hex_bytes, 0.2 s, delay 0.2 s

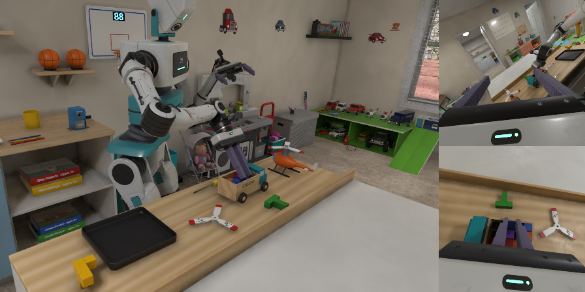R 119 479 1047, 47 77 -44, -69 1 -72, 22. L 104 201 1518, 32 11 -94, -91 33 -27, 128. Base. Camera 574, 2 34 94, 100 -6 0

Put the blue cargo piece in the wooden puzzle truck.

7F9800808800800800B66800800800800800800000800800800
